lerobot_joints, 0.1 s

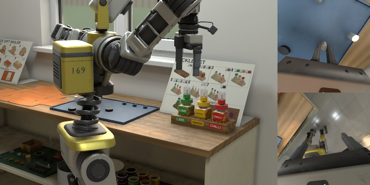R joints -18 130 48 131 -47 81 -119, 279 -197 1180, 0 0 -100, 0 -100 0, 110. L joints 72 102 -103 77 -79 62 -78, 221 657 898, 0 0 -100, 76 65 0, 19. Torso joints 477. Base. Camera -405 -1454 1427, 37 90 -23, 93 -37 1
{"right_j1.pos": -18.0, "right_j2.pos": 130.2, "right_j3.pos": 47.6, "right_j4.pos": 131.0, "right_j5.pos": -46.6, "right_j6.pos": 80.9, "right_j7.pos": -119.2, "right_grip.pos": 100, "left_j1.pos": 72.0, "left_j2.pos": 102.3, "left_j3.pos": -102.6, "left_j4.pos": 77.0, "left_j5.pos": -78.5, "left_j6.pos": 61.8, "left_j7.pos": -78.2, "left_grip.pos": 17, "t1.pos": 476.6, "forward.pos": 0.0, "left.pos": 0.0, "turn_left.pos": 0.0}

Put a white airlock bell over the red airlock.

{"right_j1.pos": -18.0, "right_j2.pos": 130.2, "right_j3.pos": 47.6, "right_j4.pos": 131.1, "right_j5.pos": -46.7, "right_j6.pos": 80.9, "right_j7.pos": -119.2, "right_grip.pos": 100, "left_j1.pos": 72.1, "left_j2.pos": 102.7, "left_j3.pos": -101.9, "left_j4.pos": 77.4, "left_j5.pos": -78.9, "left_j6.pos": 62.5, "left_j7.pos": -78.0, "left_grip.pos": 14, "t1.pos": 476.6, "forward.pos": -0.1, "left.pos": 0.0, "turn_left.pos": 0.0}
